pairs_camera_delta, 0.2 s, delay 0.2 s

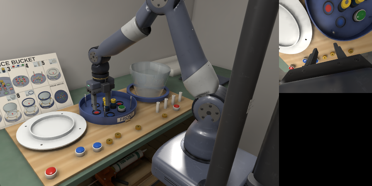R -166 53 941, -5 91 42, 73 -26 63, 55. Base. Camera 583, 4 -90 -42

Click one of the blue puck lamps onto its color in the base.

position x=+3 y=+47 z=-90 rotation rx=-0.4 ry=+0.8 rz=+0.2 | base forward=+0 left=+0 turn_left=+0.0
